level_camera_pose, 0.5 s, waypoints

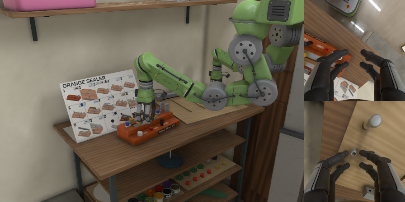R 421 679 1805, 0 100 0, -57 0 -82, 24, tips 18 -20 147, 18 20 147, -18 20 146, -18 -20 147. L -28 554 1130, 0 100 0, -32 0 -95, 28, tips 18 22 147, 18 -22 146, -18 -22 147, -18 22 147. Base. Camera 716, 0 38 92, 100 1 0
R605670701500600500443500418024t500500500i500500500m500500500r500500500 L493638533500600500468500405028t500500500i500500500m500500500r500500500 B500500500

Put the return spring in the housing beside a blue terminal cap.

R605670701500600500443500418013t500506500i500495500m500495500r500506500 L493639533500600500468500405029t500501500
